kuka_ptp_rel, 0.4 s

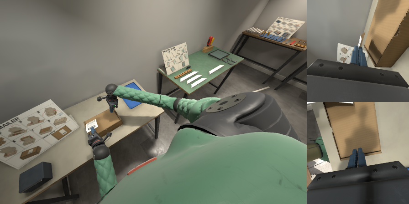R joints 31 28 -45 104 55 -90 -40, 693 -54 140, 0 34 -94, 100 0 0, 4. L joints -21 -1 -15 123 -36 -25 -61, 605 113 162, 99 0 -16, -16 0 -99, 0. Torso joints 933. Base. Camera 119 -48 845, 49 -37 -79, -60 -80 0

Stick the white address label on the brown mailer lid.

R: PTP_REL {A1 0.01, A2 -0.04, A3 -0.05, A4 0.08, A5 -0.08, A6 -0.05, A7 0.11}
R: GRIP(7.2)
L: PTP_REL {A1 5.54, A2 -1.34, A3 -7.74, A4 -5.66, A5 -12.62, A6 -5.61, A7 10.55}
L: GRIP(0.0)
